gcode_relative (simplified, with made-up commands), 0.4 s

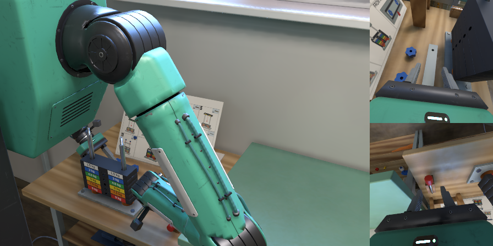R 338 -159 85, 50 1 -87, 0 100 2, 48. L 495 204 59, -2 -74 -67, -100 3 0, 56. Base. Camera -443 -647 920, 77 42 -48, 48 -88 -1

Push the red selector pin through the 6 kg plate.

T1 G91 G1 X-0.6 Y-2.9 Z-31.3 A-0.2 B-0.4 C-1.5 S47.9
T2 G91 G1 X0.1 Y0.0 Z-29.5 A-0.2 B-0.4 C-0.5 S55.9
